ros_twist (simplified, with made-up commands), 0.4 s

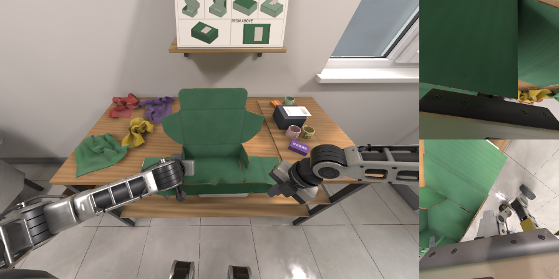R 333 -185 56, 6 27 -96, -64 -73 -24, 0. L 435 135 39, 66 5 -75, -8 100 0, 2. Base. Head 4 47. Camera 119 6 525, 68 5 -73, 7 -100 0

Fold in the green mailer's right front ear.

right_twist: {linear: {x: 0.132, y: 0.102, z: -0.003}, angular: {x: 0.00, y: 0.00, z: 0.00}}
right_gripper: {position: 0.000}
left_twist: {linear: {x: 0.000, y: 0.000, z: 0.000}, angular: {x: 0.00, y: 0.00, z: 0.00}}
left_gripper: {position: 0.000}
cmd_vel: {linear: {x: 0.000, y: 0.000}, angular: {z: 0.000}}
head: {pan: 0.00, tilt: 0.00}
